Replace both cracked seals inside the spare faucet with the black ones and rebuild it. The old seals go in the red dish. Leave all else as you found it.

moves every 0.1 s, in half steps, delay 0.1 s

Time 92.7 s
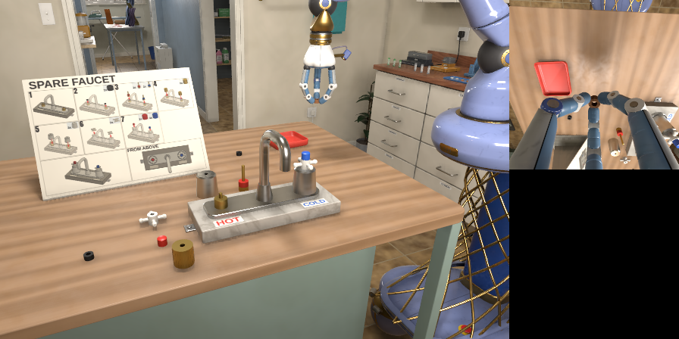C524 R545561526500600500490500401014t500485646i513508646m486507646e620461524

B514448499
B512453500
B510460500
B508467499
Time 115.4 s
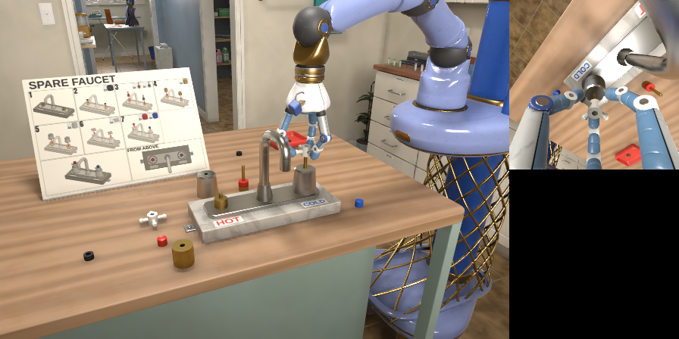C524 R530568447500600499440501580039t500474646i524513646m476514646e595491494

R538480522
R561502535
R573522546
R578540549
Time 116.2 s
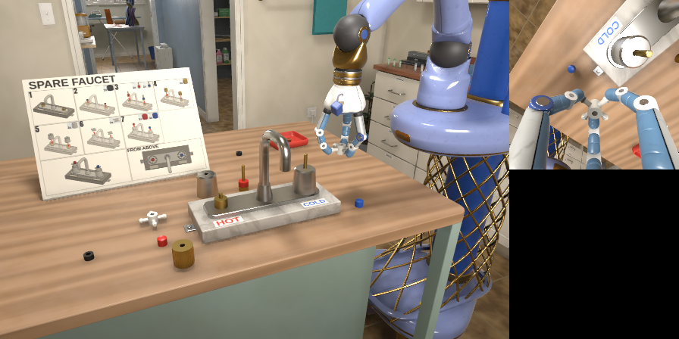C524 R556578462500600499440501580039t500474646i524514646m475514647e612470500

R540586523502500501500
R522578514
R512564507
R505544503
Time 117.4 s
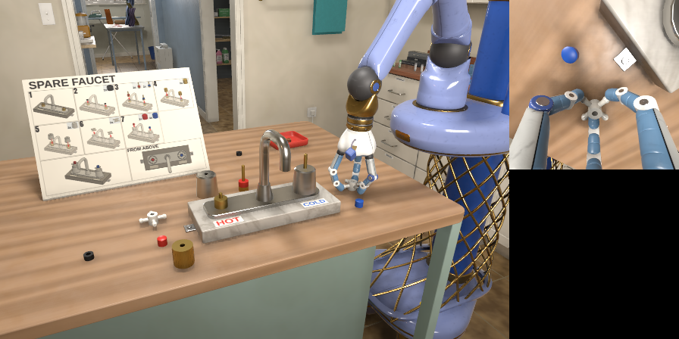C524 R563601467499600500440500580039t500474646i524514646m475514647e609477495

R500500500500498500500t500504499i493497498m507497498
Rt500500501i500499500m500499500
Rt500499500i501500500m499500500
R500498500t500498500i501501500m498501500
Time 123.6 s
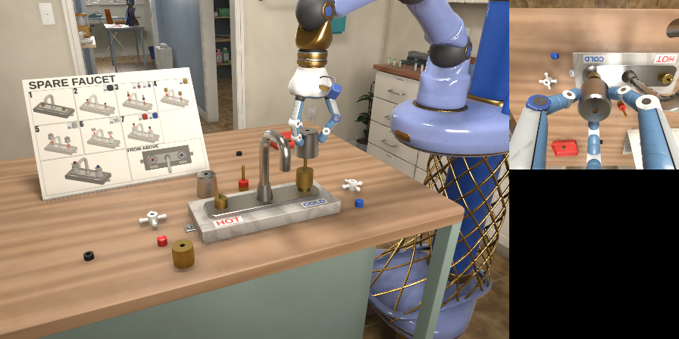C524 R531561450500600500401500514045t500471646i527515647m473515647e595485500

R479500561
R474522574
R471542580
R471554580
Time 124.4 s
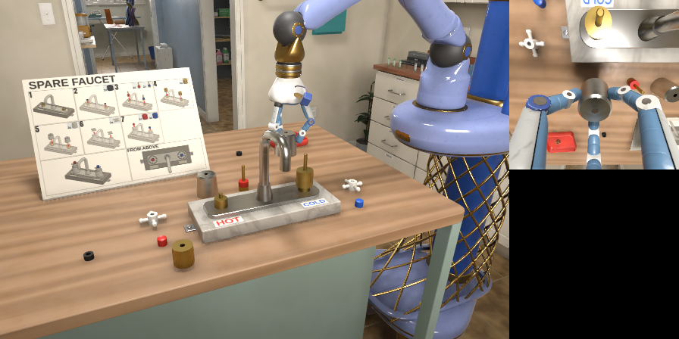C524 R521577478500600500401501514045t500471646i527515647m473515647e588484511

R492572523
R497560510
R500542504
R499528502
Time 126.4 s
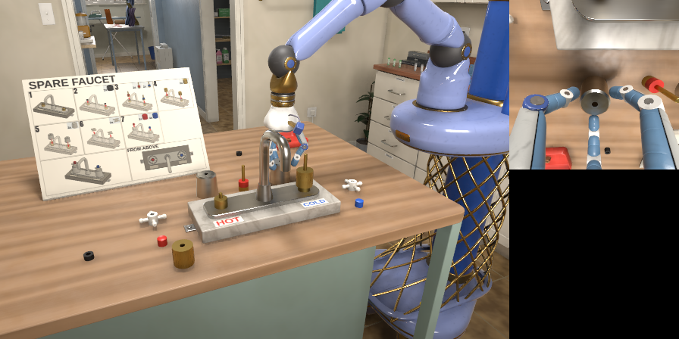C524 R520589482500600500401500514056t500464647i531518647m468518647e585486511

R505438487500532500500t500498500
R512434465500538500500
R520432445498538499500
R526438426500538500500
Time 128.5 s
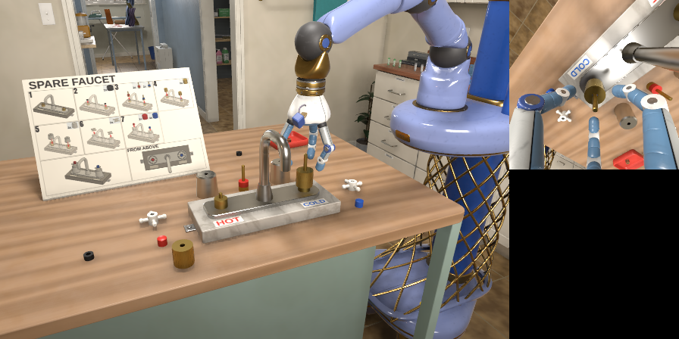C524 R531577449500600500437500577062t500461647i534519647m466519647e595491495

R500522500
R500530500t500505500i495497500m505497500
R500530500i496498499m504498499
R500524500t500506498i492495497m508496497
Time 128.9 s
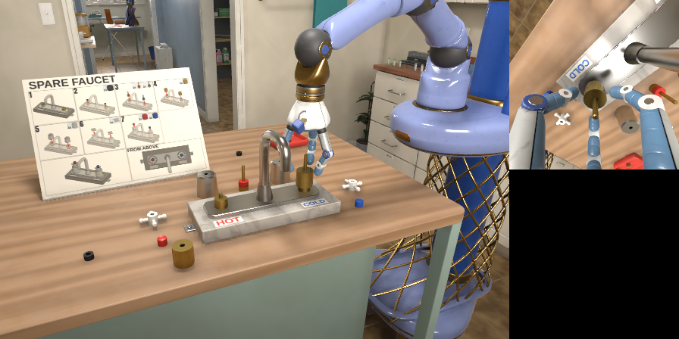C524 R531582449500600500437500577051t500466647i529517647m471517647e594494494

R500514500t500501500i499500500m501500500
R499506502
hold
R500500500i502501500
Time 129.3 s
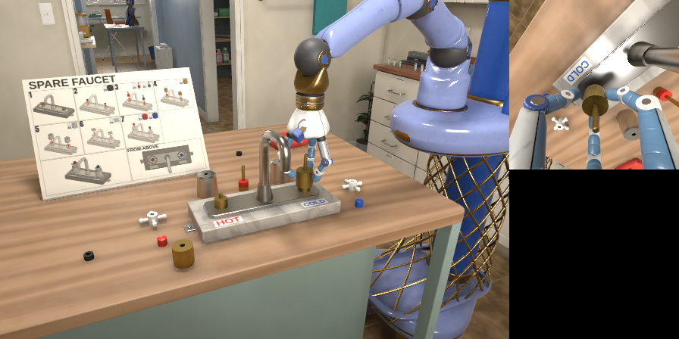C524 R531585449500600500437500577047t500468646i527516646m473516647e594494493

hold
Ri501500500
hold
Rt500505500i496498500m505497500
hold
Rt500505500i496498500
Rt500505500i496498500m505497500
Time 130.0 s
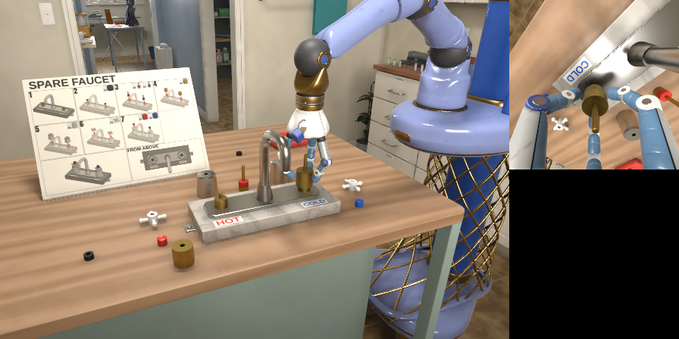C524 R531585449500600500437500577041t500472647i525515646m476514647e594494493

Rt500505500i496498500m505497500
Rt500505500i496497500m505497500
Rt500502500i500499500m500500499
Rt500504498i494496497m508496496
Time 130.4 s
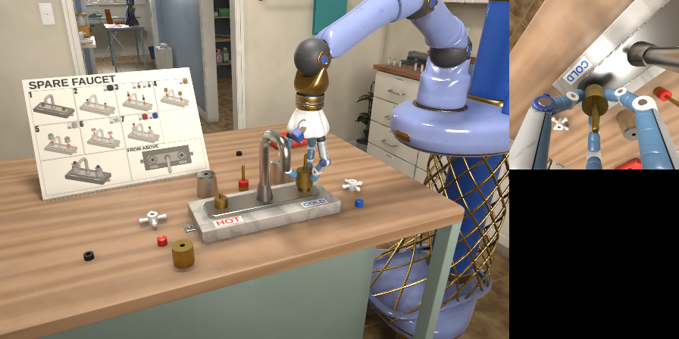C524 R531585449500600500437500577034t500476647i523513647m478513647e594494493

Rt500509496i487493494m514492493
hold
Ri489494495
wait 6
R500498500500454500500
R500498500500408500500
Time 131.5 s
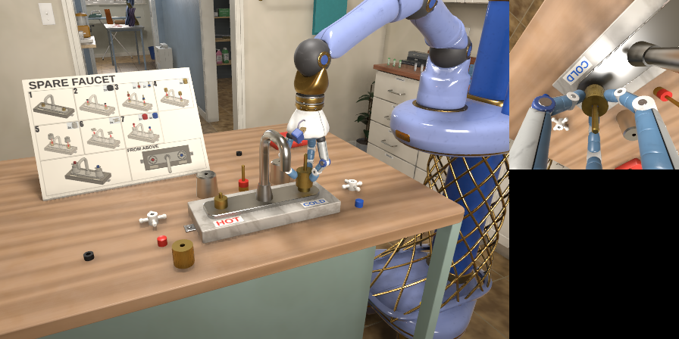C524 R531585449500600500427500569032t500477646i521513646m479512646e594494494

R500498500500392500500t500509496i488493495m514493494
R500498500500392500500t500510496i487492494m516492493
R498498499500390500500t500512495i485491493m517492492
R498498499500390500500i485490493m518491492
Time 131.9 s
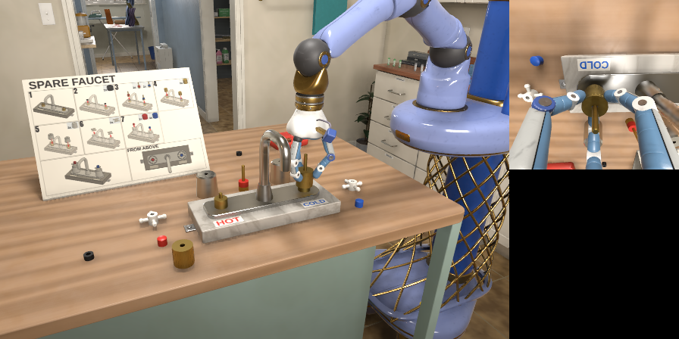C524 R531585449500600499400500495032t500477646i521513646m479511647e591494498

R501498498502390501500
R501498498502390501500
R500498500500390500500
R500498500500390500500
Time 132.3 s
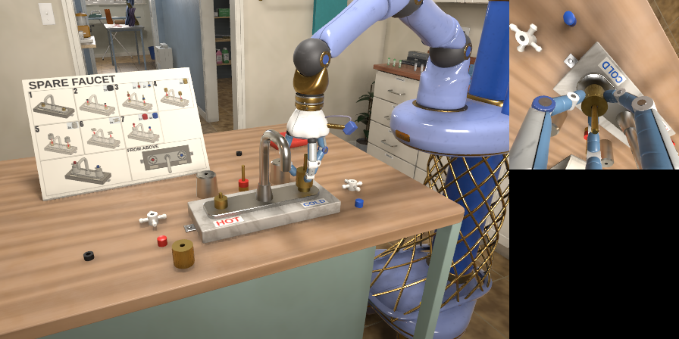C524 R531585450500600500435500424032t500477646i521512646m479511647e588494501

R501498498500390500500
R501498498501392498500
R501498498500392500500
R501498498502390501500t500513494m519493491
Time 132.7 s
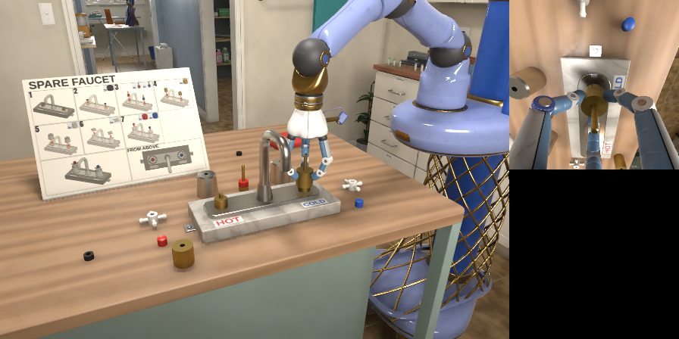C524 R531585449500600500510500401032t500476646i521512646m479511647e585495504

R501498498502390501500
R500498500500390500500
R502498501500390500500
R502498501502390501500i485492493m517492492
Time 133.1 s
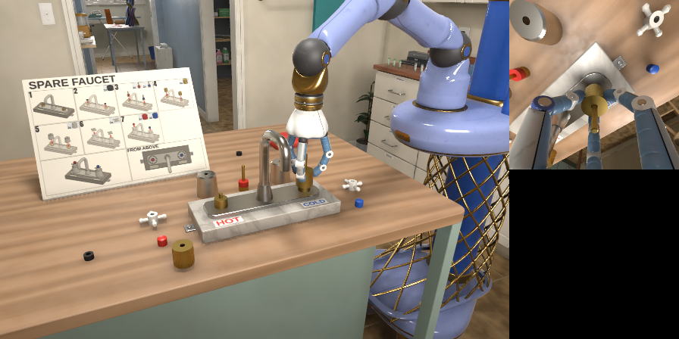C524 R531584449500600500579500439031t500477646i521512646m480512646e582496507

R502498501502390501500
R502498501500392500500
R502500501500392500500
R502500501502398501500
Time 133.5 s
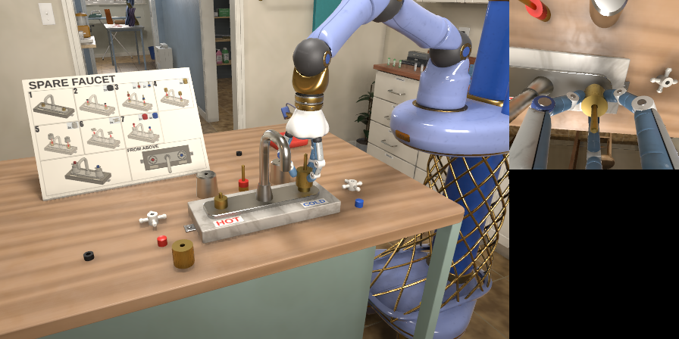C524 R531584449500600500599500516032t500477646i521512646m479511646e580497510

R500498500500436500500
R500500500500476500500
Rt500511496i487493495m515493494
Rt500509497i490494496m512495495
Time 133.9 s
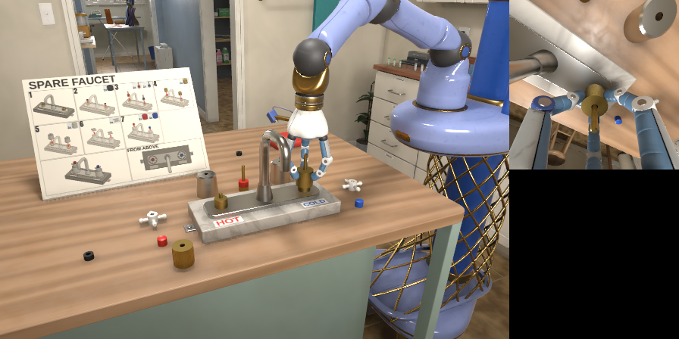C524 R531584449500600500590500544032t500477646i521512646m479511646e579498511

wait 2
R501500503
hold
Rt500510496i489494495m513494495
Rt500512495i487493494m515493493
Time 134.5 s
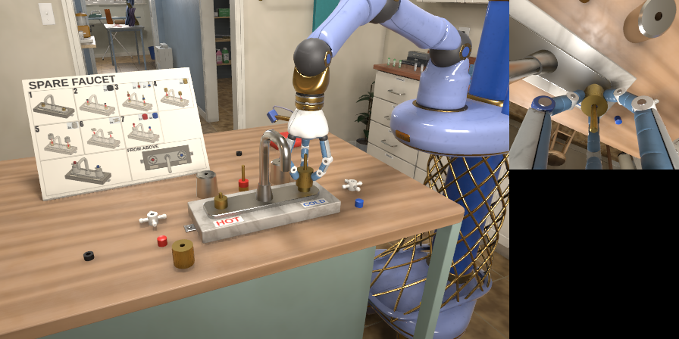C524 R531584449500600500590500543032t500476646i521512646m479511646e579498511

Rt500513494i485493493m517492492
Rt500514494i485492493
R499502502500502500500t500507498i492496497m509496497
R501500503500506500500t500499500i500499500m500500501
R501500503500508500500i501500500m499500500
R499502502500510500500t500498500i501501500m499501500
R500500500500532500500t500498500i502502500m498501499
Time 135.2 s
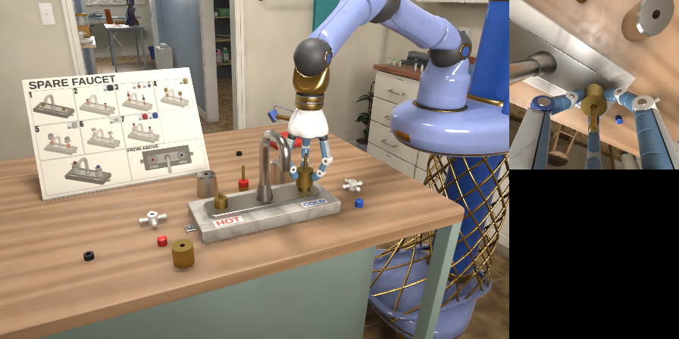C524 R531584449500600500592500539035t500474647i522512646m478512647e579497511

R500500500500572500500t500498500i503502500
R500500500500600500500t500497500i503502500m497502500
R500498500500610500500
R500498500498612499500m497502500
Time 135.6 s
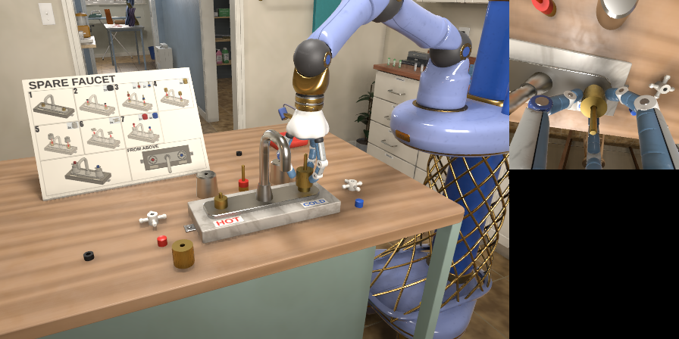C524 R531585449500600501599500485041t500471647i525514646m475514647e581496508

R500498500498612499500t500499500
R501500498500610500500t500499500m499501500
R500500500500610500500i501501500
R500500500500610500500
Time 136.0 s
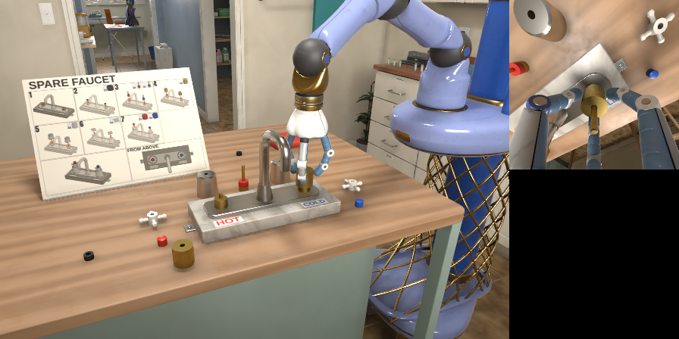C524 R531585449500600501556500417044t500470647i526514646m473515647e584495505

R500498500498610499500
R501498498498612499500
R502500501500612500500
R501500503500610500500
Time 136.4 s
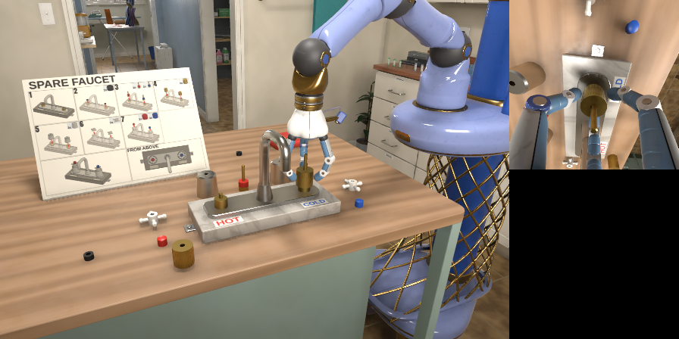C524 R531585449500600500477500403045t500470647i527515646m473516647e587494502

R500500500498610499500
R500500500498612499500
R500500500500612500500
R500498500500610500500
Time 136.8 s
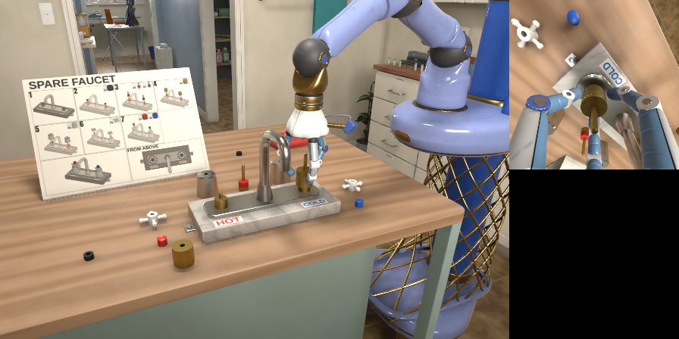C524 R531585449501600500413500451045t500470647i527515646m473516647e589494499

R500498500500610500500
R500500500500610500500
R502500501499610502500
R502500501499612502500
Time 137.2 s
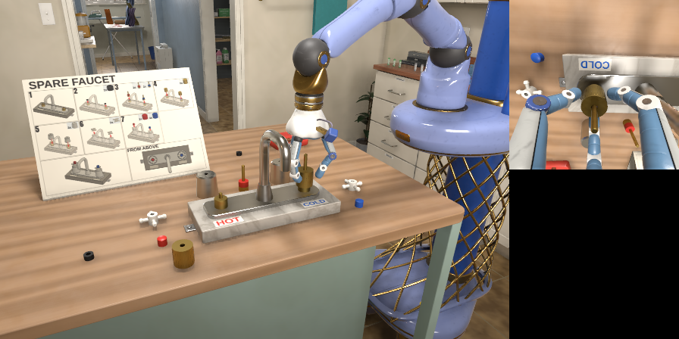C524 R531585449500600500405500530045t500470647i527515646m473516647e592494495

R500500500498612499500
R498500499498586499500
R500500500500542500500
hold
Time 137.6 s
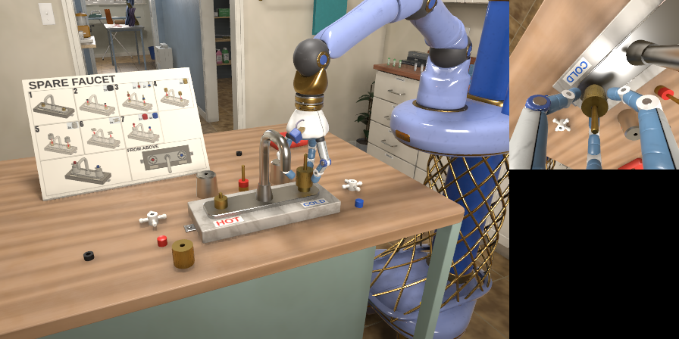C524 R531585449500600499446501584045t500470647i527515646m473516647e594495493

hold
hold
R500498500500498500500t500505500i496498501m505497500
R500498500500496500500
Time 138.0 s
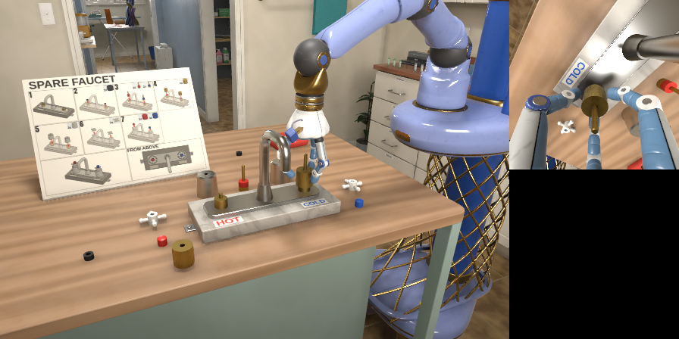C524 R531585449500600500447500585044t500470647i526515646m474515647e594495493

R500500500500494500500t500505500i496498500m505497500
Rt500505500i495497500m505497500
R502500501500496500500t500505500i495497500m501499500
R502500501500488500500t500503499i495497498m505497498
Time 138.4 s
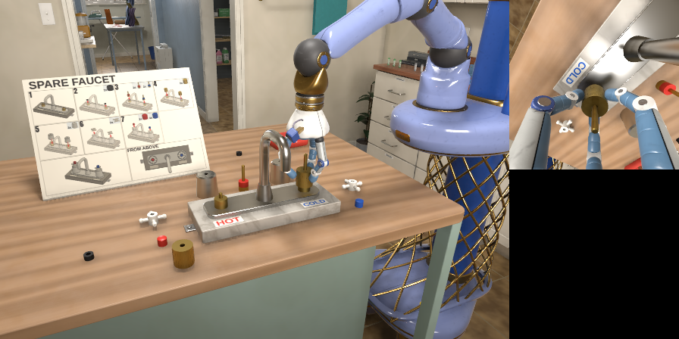C524 R531585449500600500444500583035t500475647i523513648m478513647e594495493

R500500500500450500500t500508497i489494495m511494495
R500500500500412500500t500512494i483490491m517490492
R500500500500392500500t500513494i483489491m518491491
R500498500500388500500
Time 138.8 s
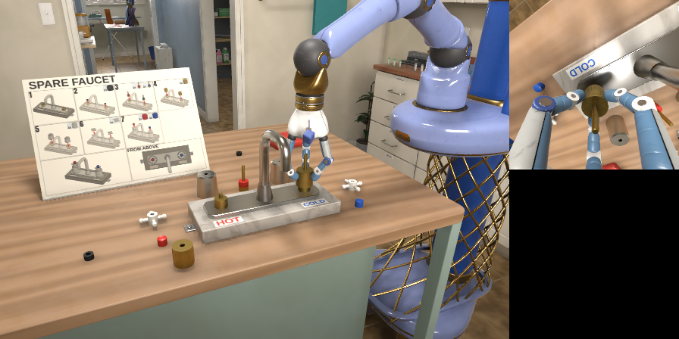C524 R531585449500600500409500542032t500477646i521514647m479512647e592494495

R500498500500388500500
R500498500500390500500
R500498500500388500500
R500498500500388500500
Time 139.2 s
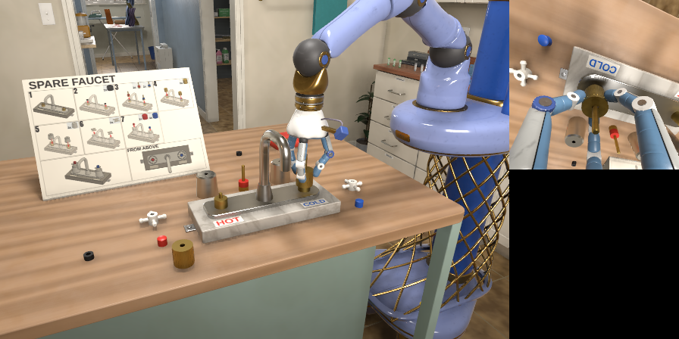C524 R531585450500600500408500461032t500477646i521513646m479512646e589494499

R500498500500388500500
R500498500500390500500
R500498500500390500500
R501498498502388501500
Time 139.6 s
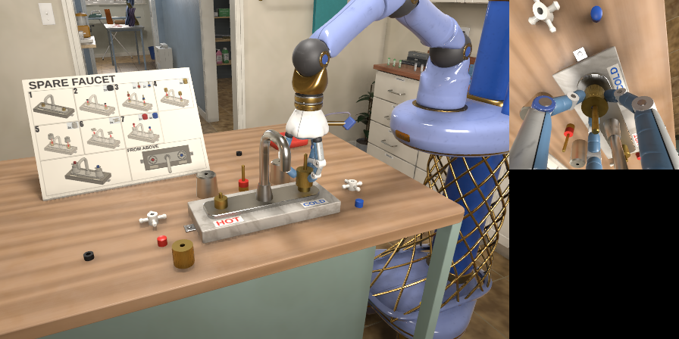C524 R531585450501600500456500410032t500477646i521513646m479512646e587494502

R501498498502388501500
R500500500500388500500
R502500501500388500500
R502498501500388500500
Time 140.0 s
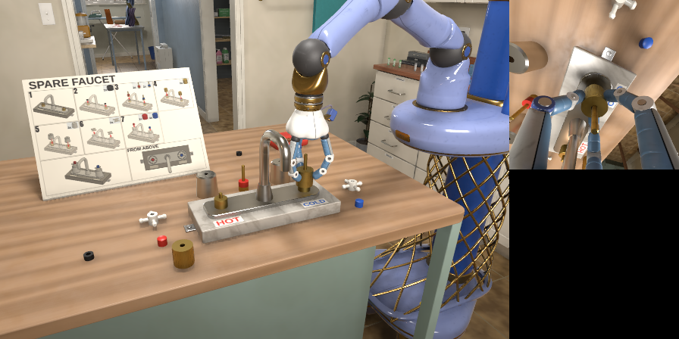C524 R531585449500600500546500411032t500476646i521512646m479512646e583495506

R502498501502388501500
R502500501502390501500
R502500501500390500500
R502500501501388498500
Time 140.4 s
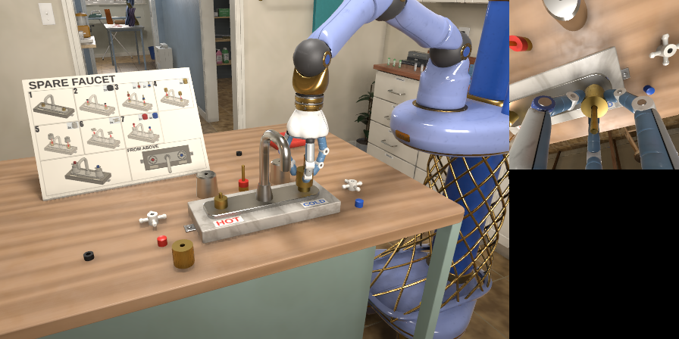C524 R531585449500600500593500464032t500476646i521512646m479511646e582496508

R502500501502388501500
R502500501502396501500i485490493m517493492
R501500503500434500500
hold
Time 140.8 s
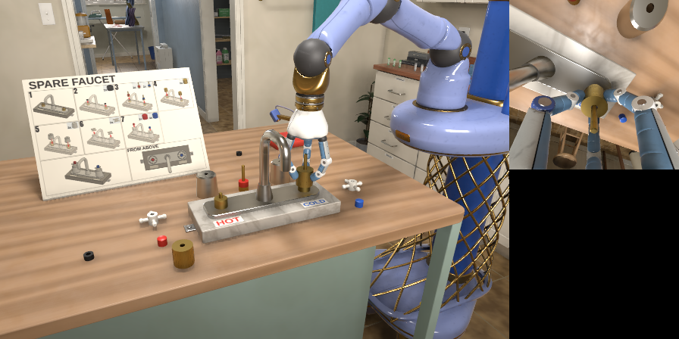C524 R531585449500600500591500542032t500476646i522512646m479512646e579498511

hold
hold
R501500503500504500500t500507498i492495497m509496497
R501500503500508500500t500499500i499500500m501500500
R501500503500510500500i501501500m499500500
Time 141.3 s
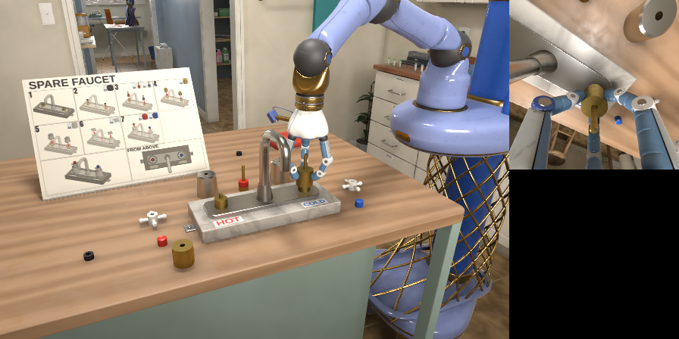C524 R531585449499600500591500542033t500476647i522512646m479512646e579498511

R499500502500518500500t500499500i501501500m499501500
R500500500500552500500t500499500i502502500m498501500
R500500500500590500500t500498500i503502500m498501500
R500498500500608500500t500496500m497501500
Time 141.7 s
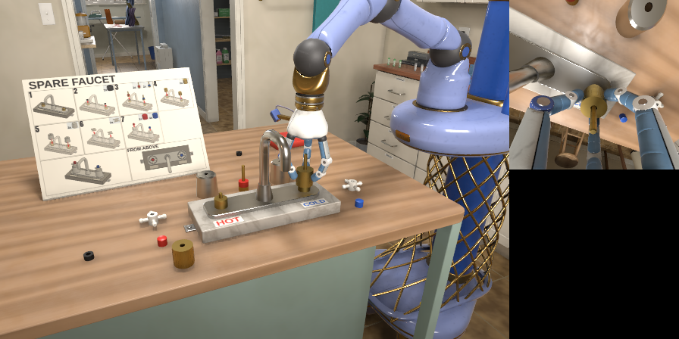C524 R531585449500600500599500515037t500473647i524513647m477513647e580497510

R500498500498612499500
R500500500498612499500m498501500
R500500500500612500500i501501500
R500500500500610500500m499501500
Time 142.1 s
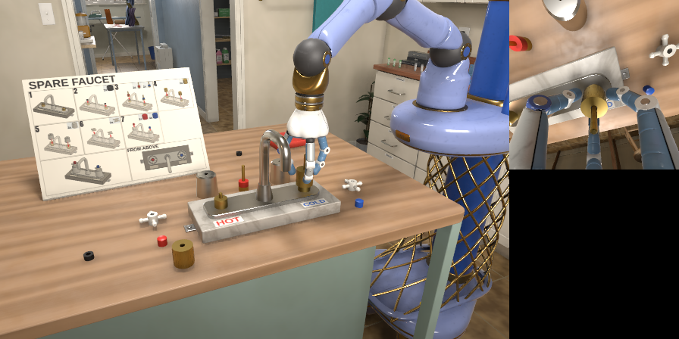C524 R531585449500600500578500437043t500470647i526514646m474514647e583495506

R502500501498610499500
R502498501498610499500
R500498500498612499500
R500500500500612500500
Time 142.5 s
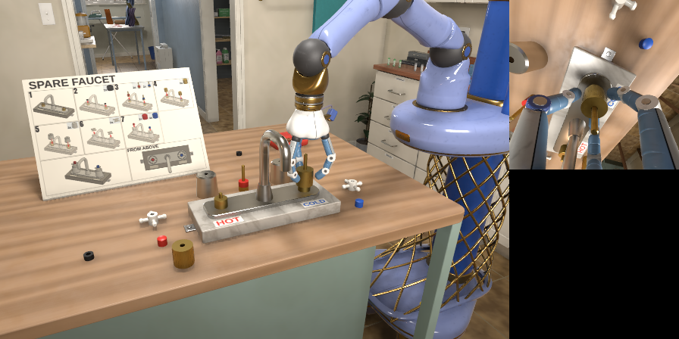C524 R531585449500600500507500400044t500470647i526515647m474515647e585494504

R500500500500610500500
R500500500498610499500
R500500500498610499500
R500498500500610500500
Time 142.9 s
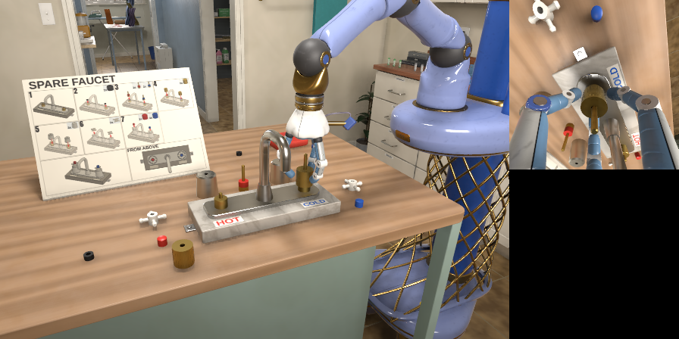C524 R531585450500600500432500427045t500470647i526515647m474515647e588494500

R500498500500612500500
R503500499498612499500
R502500501498610499500
R500500500500610500500
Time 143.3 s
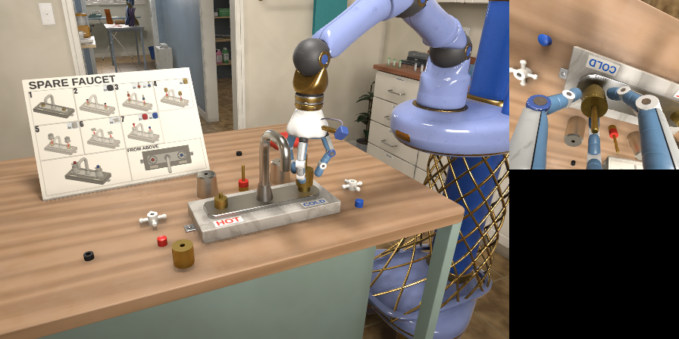C524 R531585449501600499400501501045t500470647i526515647m474515647e591494497

R500500500500610500500
R500500500499612502500
R500500500499604502500
R500498500500564500500
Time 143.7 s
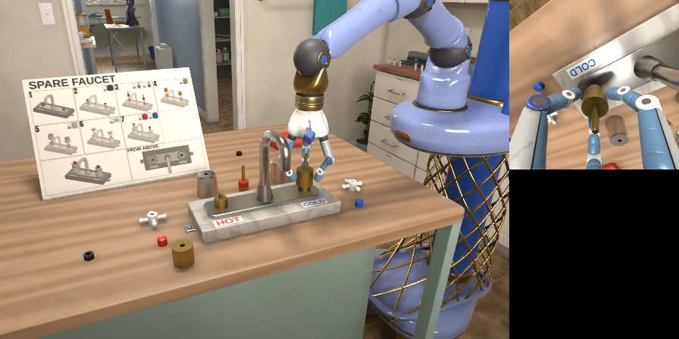C524 R531585449500600500433500574045t500470647i526515647m474515647e594494493

R500500500500524500500
hold
hold
R500498500500496500500t500503500i498499500m503498500
